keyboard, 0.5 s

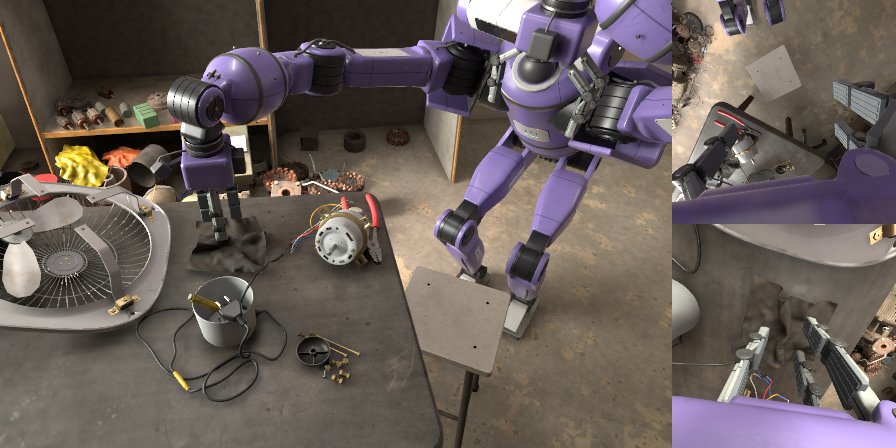R -219 643 721, 0 100 0, -16 0 99, 45. L 320 427 741, 0 100 0, 78 0 -62, 128. Camera 1433, 0 67 74, 100 0 0

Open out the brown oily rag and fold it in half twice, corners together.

R> d2 f39 e2
